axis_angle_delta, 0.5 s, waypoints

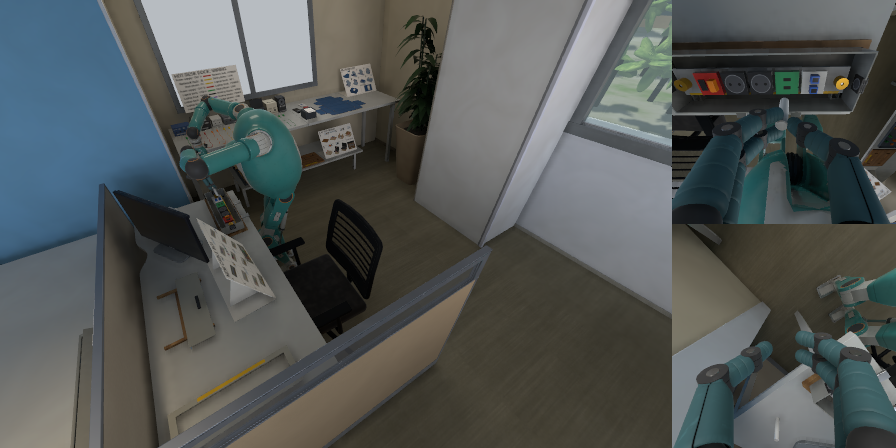R 351 -241 892, 0 0 -100, -87 50 0, 25, tips 0 -22 146, 12 21 146, -12 20 146. L 316 94 930, -22 -3 -97, 11 -99 0, 2, tips 0 11 145, 12 -9 147, -12 -8 147. Base. Camera 141 1621 1815, -26 -70 -66, -93 37 -3

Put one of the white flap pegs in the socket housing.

right position: 0.0 0.1 0.0; rotation: -0.82 0.00 -0.58 0.5; gripper: 2.4; thumb: 0.0 0.0 0.0; index: 0.0 0.1 0.0; middle: 0.0 0.1 0.0
left position: 0.0 0.1 0.0; rotation: -0.70 -0.69 0.16 0.1; gripper: 0.0; thumb: 0.0 -0.9 -0.4; index: 0.0 0.5 -0.2; middle: 0.0 0.8 -0.3
base: -2.9 -4.0 -4.5
